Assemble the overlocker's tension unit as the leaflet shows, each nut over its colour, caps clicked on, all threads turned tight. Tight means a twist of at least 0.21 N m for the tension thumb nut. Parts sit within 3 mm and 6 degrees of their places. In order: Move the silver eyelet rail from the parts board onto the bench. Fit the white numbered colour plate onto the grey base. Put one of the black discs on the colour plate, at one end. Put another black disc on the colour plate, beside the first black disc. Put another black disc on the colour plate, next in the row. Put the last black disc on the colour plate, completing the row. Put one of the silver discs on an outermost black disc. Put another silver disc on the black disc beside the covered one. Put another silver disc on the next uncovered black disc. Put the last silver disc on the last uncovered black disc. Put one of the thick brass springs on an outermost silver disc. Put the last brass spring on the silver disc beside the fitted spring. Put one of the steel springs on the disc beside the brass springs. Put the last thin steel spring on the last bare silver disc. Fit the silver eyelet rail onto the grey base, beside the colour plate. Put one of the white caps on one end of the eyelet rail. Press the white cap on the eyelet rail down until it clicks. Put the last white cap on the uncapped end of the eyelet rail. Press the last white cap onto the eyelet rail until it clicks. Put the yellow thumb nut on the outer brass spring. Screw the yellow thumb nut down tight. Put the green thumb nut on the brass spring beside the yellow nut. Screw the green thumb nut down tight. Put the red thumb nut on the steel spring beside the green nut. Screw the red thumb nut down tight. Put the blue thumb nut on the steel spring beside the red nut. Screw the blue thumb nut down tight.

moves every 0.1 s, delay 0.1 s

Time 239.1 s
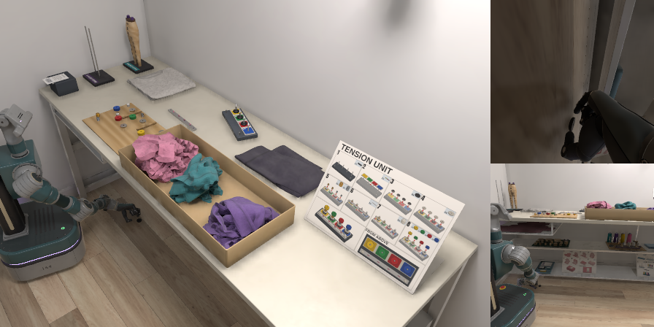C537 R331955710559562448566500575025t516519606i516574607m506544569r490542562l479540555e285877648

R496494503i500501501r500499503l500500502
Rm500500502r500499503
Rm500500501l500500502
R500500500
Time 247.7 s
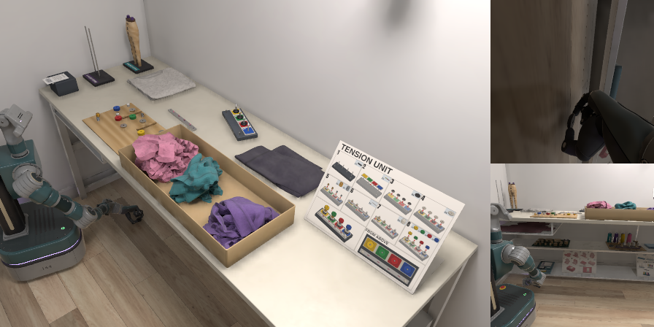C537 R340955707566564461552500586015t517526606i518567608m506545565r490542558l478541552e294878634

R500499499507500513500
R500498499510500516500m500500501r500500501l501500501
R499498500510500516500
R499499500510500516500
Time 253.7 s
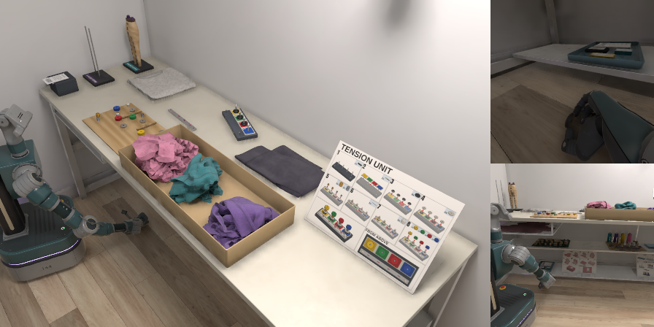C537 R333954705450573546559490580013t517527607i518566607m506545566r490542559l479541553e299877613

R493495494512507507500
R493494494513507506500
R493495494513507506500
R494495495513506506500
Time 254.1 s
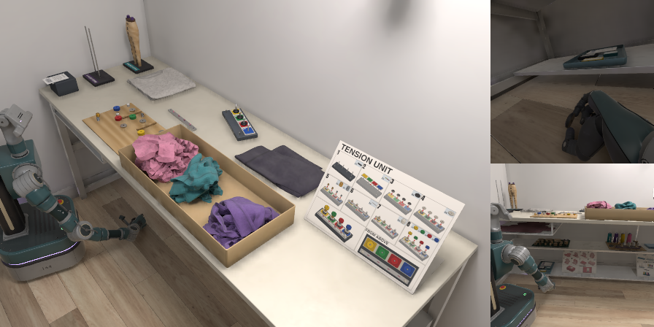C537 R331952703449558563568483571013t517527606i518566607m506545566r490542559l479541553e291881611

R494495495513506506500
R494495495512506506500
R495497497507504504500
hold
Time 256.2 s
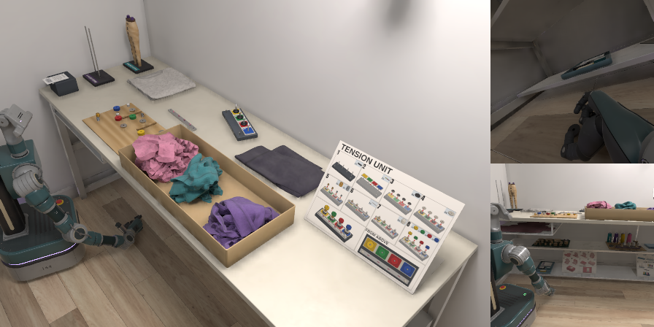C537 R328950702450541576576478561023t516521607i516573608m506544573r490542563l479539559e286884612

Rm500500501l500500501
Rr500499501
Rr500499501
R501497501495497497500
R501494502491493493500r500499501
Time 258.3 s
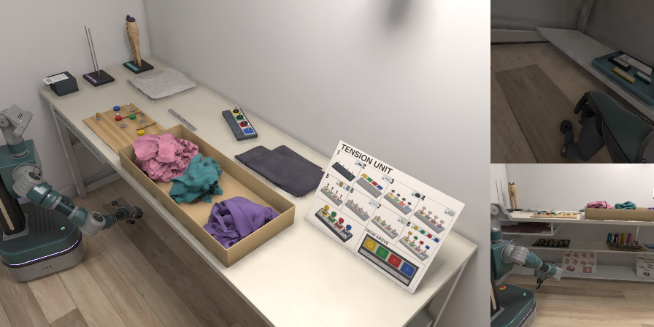C537 R329947703474596509537501593023t516520607i516573608m506544574r490540566l478539560e317860606

R496499502493501484500e494507499
R496500502493501483500e486516498
R497500502493502482500e484517500
R498500501492502482500
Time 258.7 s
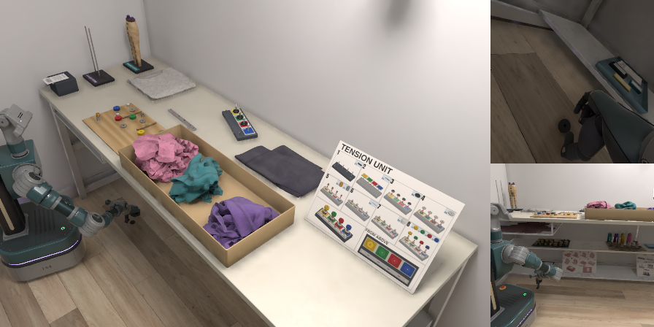C537 R328947703497600500539501592023t516520607i516573608m506544574r490540566l478539560e313864605

R498500502492501482500
R497500502492501482500
R497501502492501482500
R497501501492501482500
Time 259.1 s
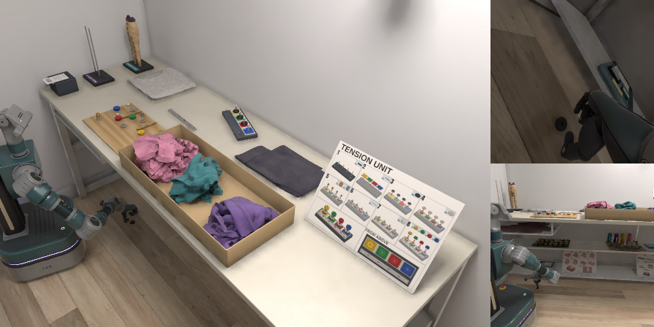C537 R328947703521597489541501591023t516520607i516573608m506544574r490540566l478539560e307870608

R497501501492501482500
R496502501492501482500
R497502502493502482500
R497502501493501483500
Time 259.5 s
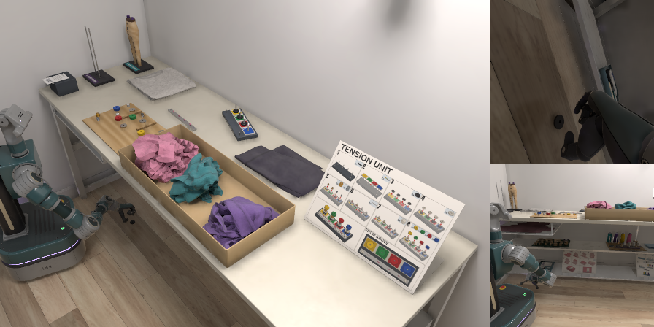C537 R327947703544587479543500590023t516520607i516573608m506544574r490540566l478539560e302875614

R498501501495501488500
hold
hold
hold
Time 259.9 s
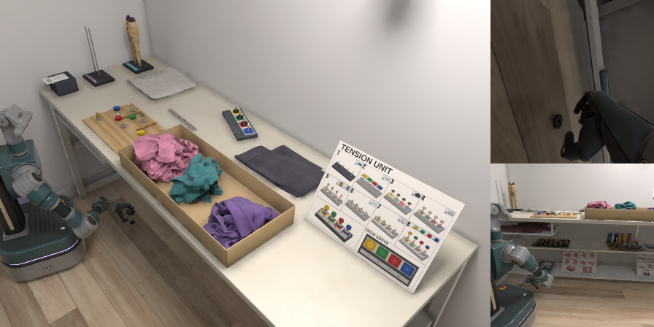C537 R327947704553581475544500590023t516520607i516573608m506544574r490540566l478539560e299876617

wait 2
Rt501499502i500503504
Rt501492511i498511513
Rt503481516i498523516
Rt498472513i499524511
Rt499477506i501519503
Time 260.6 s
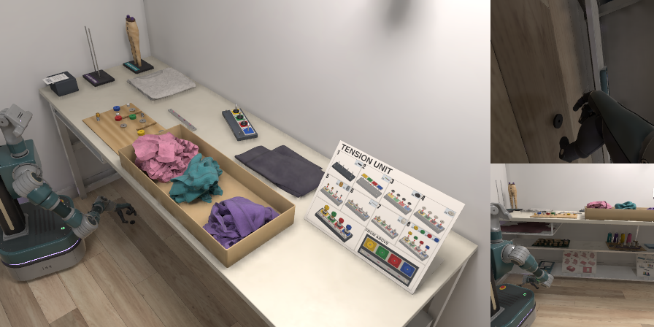C537 R327947704553581475544500590053t518502623i514596624m506544574r490540566l478539560e300876617

hold
Rt499496499
Rt499497500i500501500
hold
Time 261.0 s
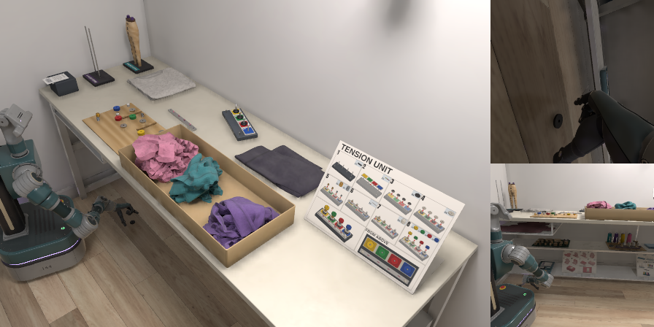C537 R327947704553581475544500590070t516490623i515605624m506544574r490540566l478539560e300876617

Rt500508501i500492501
Rt500515502i500488502
Rt500517502i500488501
Rt500514501i500494499
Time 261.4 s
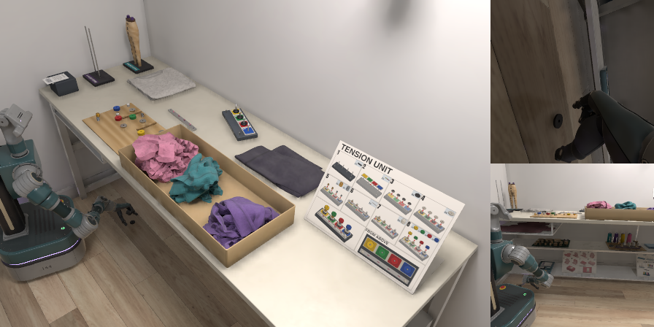C537 R327947704553581475544500590052t515501625i515592627m506544574r490540566l478539560e300876617

Rt500511500i500498498
Rt500510500i500495499
Rt500509500i500490500
Rt500509500i500489500
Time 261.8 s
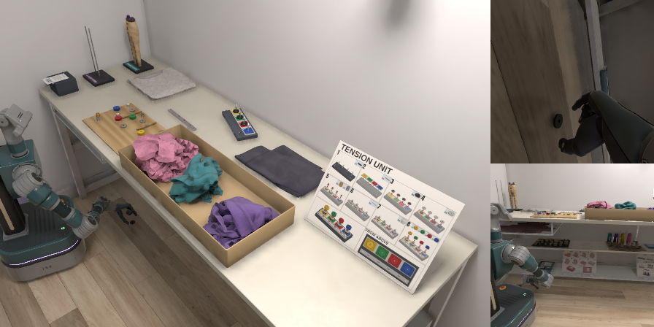C537 R327947704553581475544500590035t515514625i515585626m506544574r490540566l478539560e300876617

Rt500501500i500489500
Rt500501500i500495500
Rt500502500i500495500
Rt500504499i500496499l501500499
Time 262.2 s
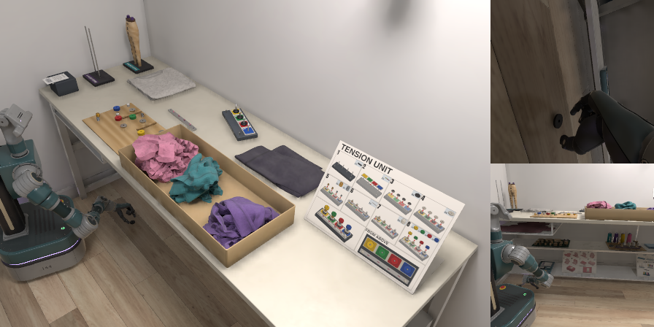C537 R327947704553581475544500590027t515518625i515575626m506544574r490540566l478539560e300876617

Rt500501500i500498500l501500500
Rt500501500
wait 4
Re508495504
Re513491506
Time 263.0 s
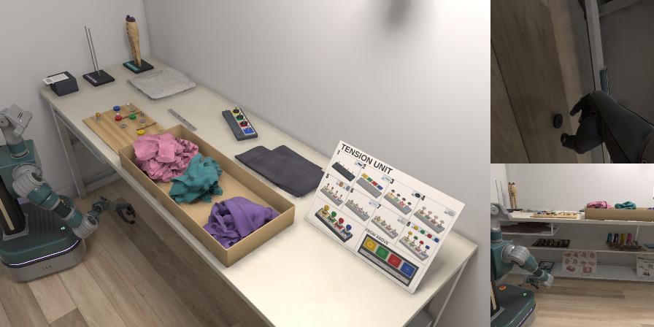C537 R327948704552581475544500590024t515520625i515574626m506544574r490540566l479539560e300876617

Re514489507
R499501500498500498500
R499502501497500494500
R498504501496500492500
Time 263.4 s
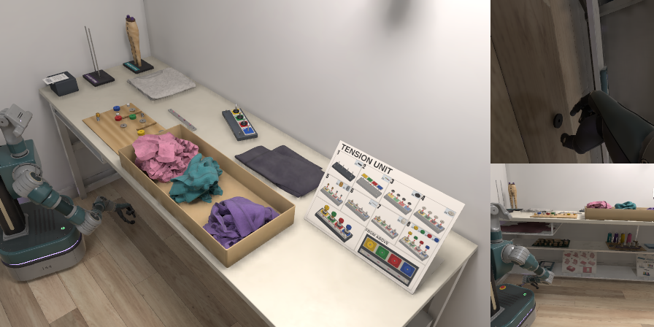C537 R327948703556579473544500590024t515520625i515574626m506544574r490540566l479539560e303873620

R498505501496500491500
R498506501495500491500
R498506501495500491500
R498505501495500490500
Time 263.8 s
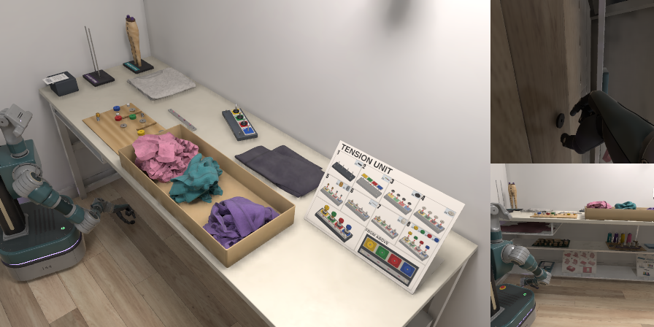C537 R327950704565569468544500590024t515520625i515574626m506544574r490540566l479539560e299876625

R498505501496500490500
R498505501496500491500
R499504501496500493500
R499502501
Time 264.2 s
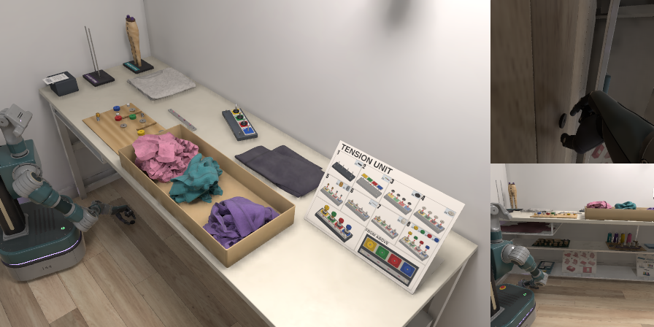C537 R327952704572559464544500590024t515520625i515574626m506544574r490540566l479539560e295878630

R500501500499500498500
hold
hold
hold
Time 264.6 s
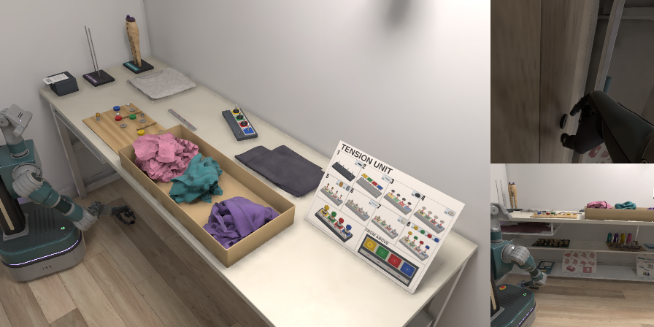C537 R327952704573557464544500590024t515520625i515574626m506544574r490540566l479539560e294878631

R500500500
R500502500
R500503500
R499503500
R500503500
R500503500
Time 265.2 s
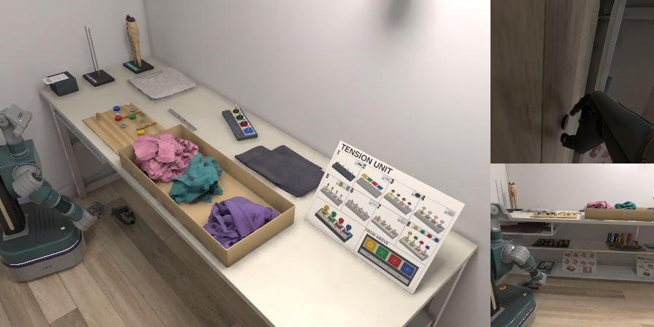C537 R327953704573557464544500590024t515520625i515574626m506544574r490540566l479539560e294878631

R500502500
hold
R500502500
hold
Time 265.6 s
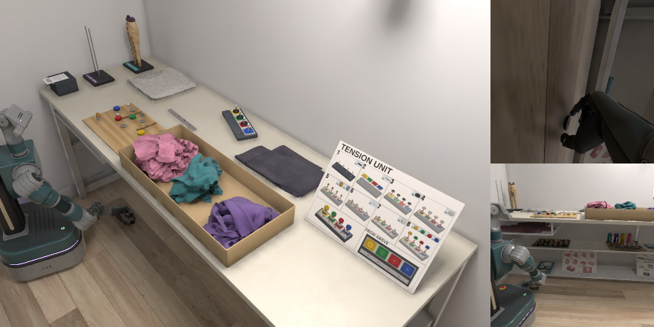C537 R327954704573557464544500590024t515520625i515574626m506544574r490540566l479539560e293878632

R500502500
R500501500
R500502500
R500500500
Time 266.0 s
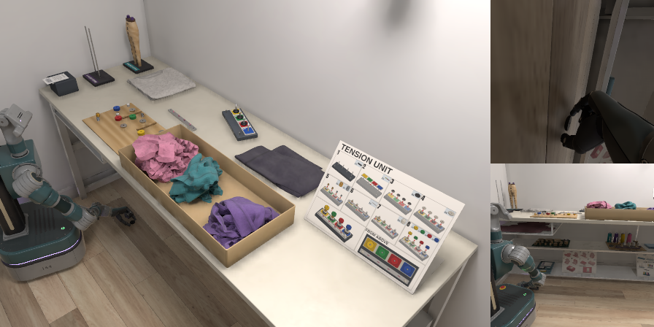C537 R327955704573557464544500590024t515520625i515573626m506544574r490540566l479539560e293878632

hold
Rt500500499
Ri500500499
hold
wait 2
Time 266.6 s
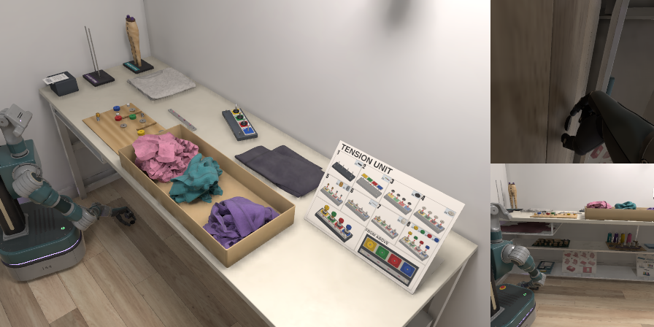C537 R327955704573557464544500590024t515520624i515574625m506544574r490540566l479539560e293878632

R501500500t500504500i500496500m500500499r500500499l500500499
Rt501506500i501494500m500500497r500500497l500500497
hold
Rt500504500m500500497r500500497l501500497
Ri500496500m500500497r500500497
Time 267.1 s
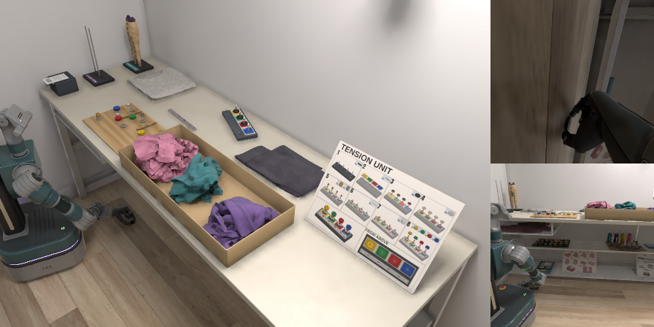C537 R327955704573557464544500590017t515525624i516570625m506544571r490540563l479539557e293878632

R499501500t500503499i500495499m500500497l500501498
Rt500504499i500494499m500500497r500501498
Rl500501499
R500500500r500501498l500501499
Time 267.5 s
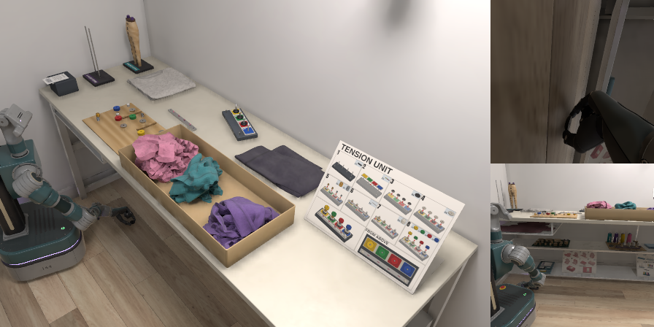C537 R327955704573557464544500590015t515526624i515569625m506544567r490541560l478541554e293878632

Rt501504499m500500499r500501498l500501499
Rl500500499
R500499500i501495499m500501499
Rt501502500i501497499
R500498500m500500501r500500501
R500497500l501500501
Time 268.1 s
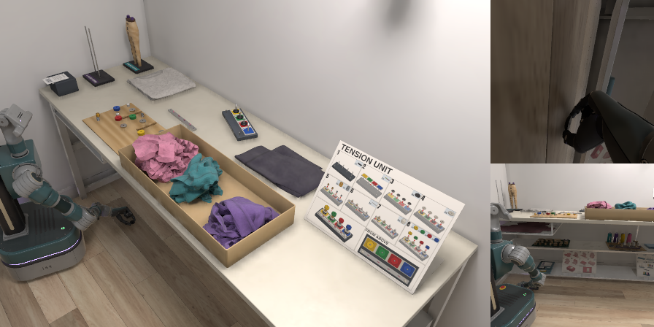C537 R327955704573557464544500590016t515526624i515568625m506545566r490542559l478541553e293878632

R501496500t500503500i500498500
R501496500
R500496500
R500497500
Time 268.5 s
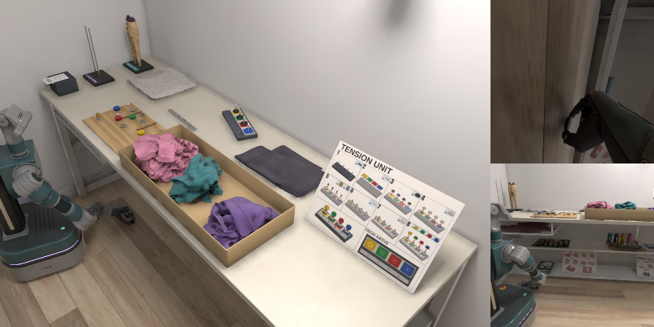C537 R327953704573557464544500590016t515526624i515569625m506544567r490542560l479541554e294878631

Ri501496500m500500501r500500501
hold
hold
R501499500503500507500t500504499i500496499
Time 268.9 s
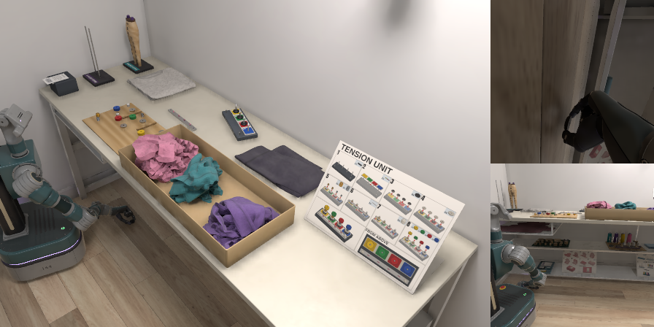C537 R327953704573557464544500590015t515526624i516568626m506544568r490541560l479541554e294878631

R501497499507500514500
R503495498509500517500
R503496499509500517500
R503496499509500518500
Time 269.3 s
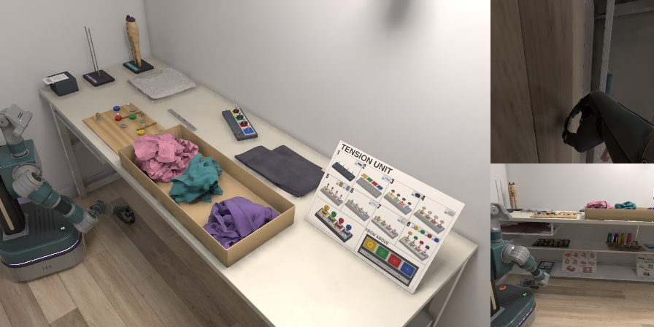C537 R327952704561573470544500590015t515526624i515568625m506544568r490542560l479541554e299876623

R502497499509500518500
R503497499509500517500e515490482
R503497499508500517500
R504497498508500518500
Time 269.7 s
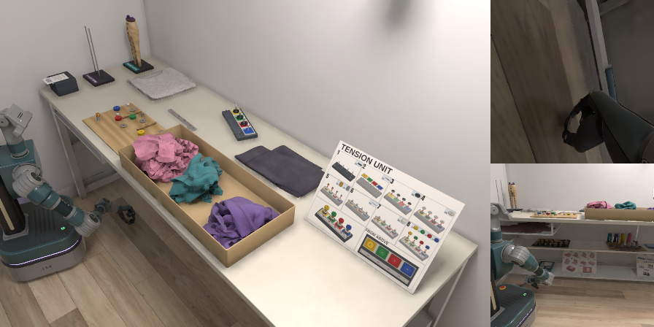C537 R328952704541589480544500590015t515526624i515568625m506544568r490542561l479541554e305872615

R503497498509500518500
R504497499509500518500
R503498498509500518500
R504499498509500518500
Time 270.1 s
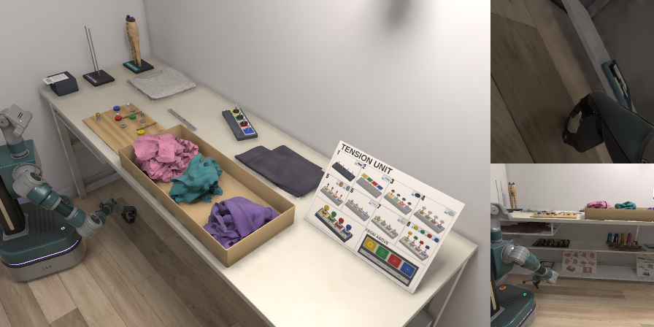C537 R328951704517598491544500590015t515526624i515568625m506544568r490542561l479541554e309868609

R503499498509500517500
R502499499509500517500
R503499498508500518500
R502499499508500517500e521476507
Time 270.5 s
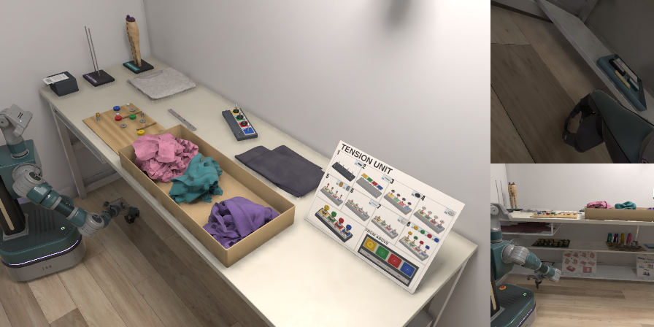C537 R328951704493600504544500590015t515526624i515568625m506544568r490541561l479541554e315862607

R501499500507500516500
R503501499506501513500e518476515
R506500498504502510500e502497503
R502500498504501509500e489515492
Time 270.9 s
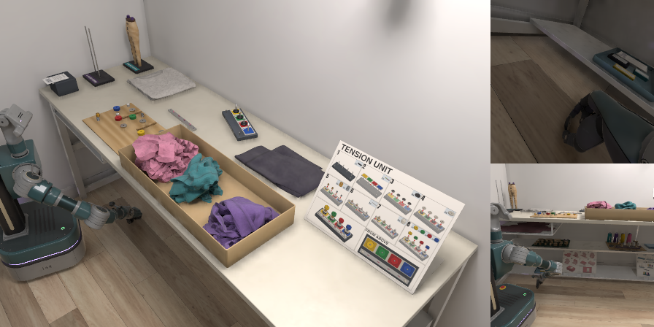C537 R329951704473595513544500590015t515526624i515568625m506544568r490541561l479541554e321855611

R499500499504499509500
R500500500505499509500
R501500499507500512500
R502501498508500516500
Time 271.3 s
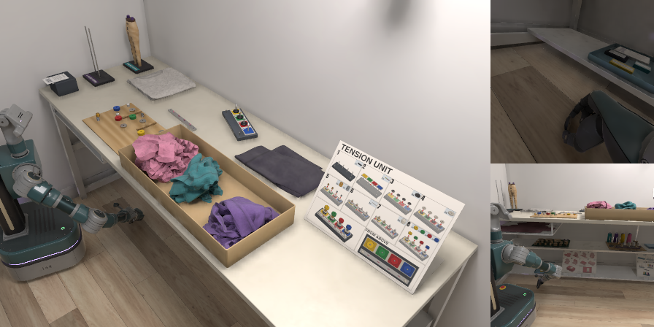C537 R329951704461590519544500590015t515526624i515568625m506544568r490541561l479541554e314864608

R502502499509500518500
R502502499509500518500
R502502499509500517500
R502501499508500515500
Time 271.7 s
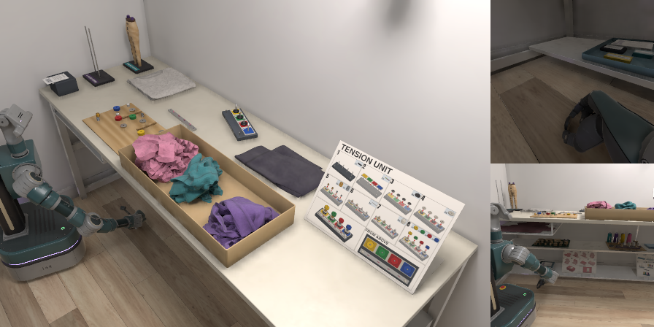C537 R329951703440574529544501590015t515526624i515568625m506544568r490541561l479541554e307871616

R500500500505500509500
hold
hold
hold
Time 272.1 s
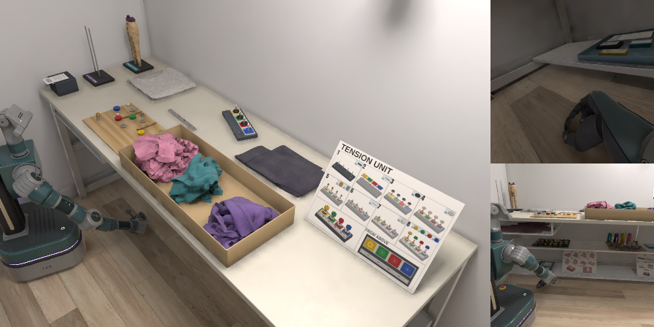C537 R329951703432565533544500590015t515526624i515568625m506544568r490541561l479541554e306871622

R500501500
hold
R500501500
R500501500
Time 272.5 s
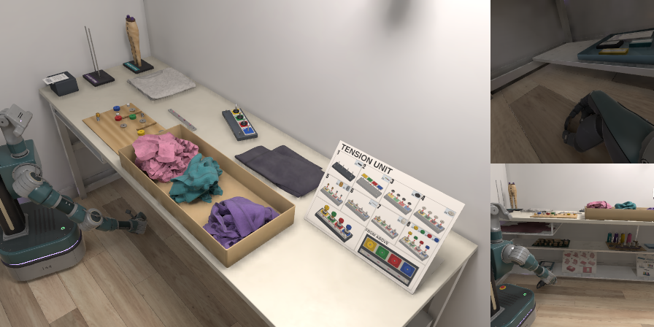C537 R329952703432566533544500590015t515526624i515568625m506544568r490541561l479541554e305871623

R500501500
R499501500
R499501500
R499502500
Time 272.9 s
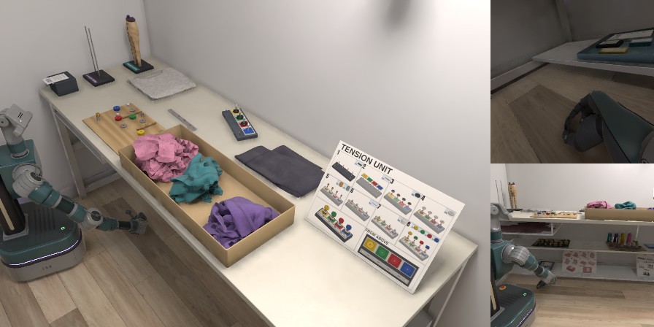C537 R329953703432566533544500590015t515526624i515568625m506544568r490541561l479541554e305871624

hold
R500501500
hold
hold
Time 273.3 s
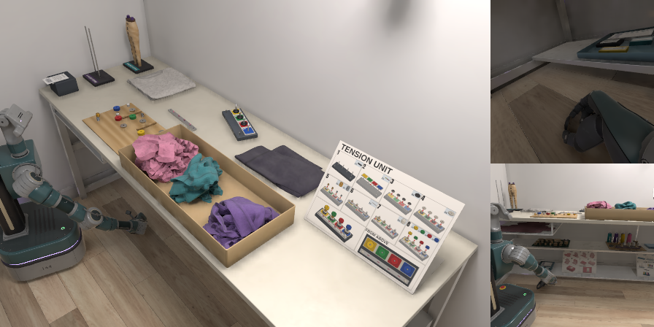C537 R329953703432565533544500590015t515526624i515568625m506544568r490541561l479541554e305871625

hold
hold
hold
hold
hold
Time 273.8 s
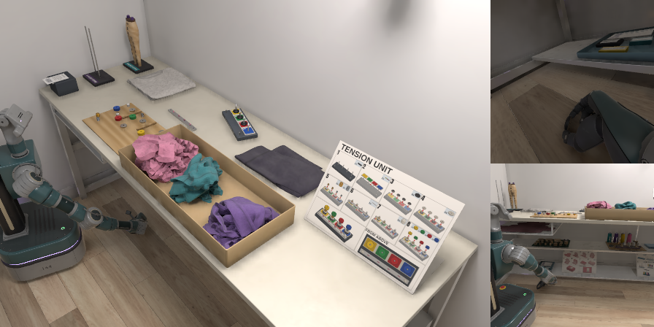C537 R329953703432566533544500590015t515526624i515568625m506544568r490541561l479541554e305871625

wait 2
R501500499
R502500499500500499500
R502500499499500498500
R501500499499500498500
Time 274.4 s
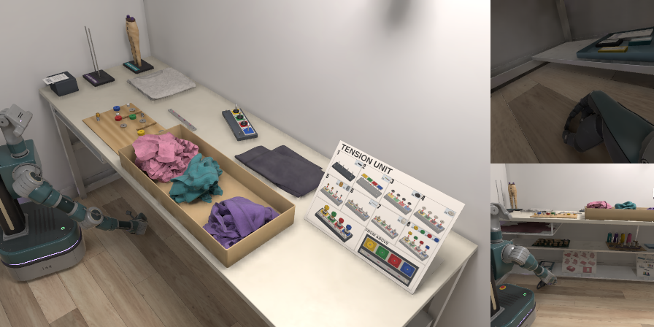C537 R330953703433566533544500590015t515526624i515568625m506544568r490541561l479541554e305871625

R501500499499500498500
R502500499499500498500
R502500499499500498500
hold
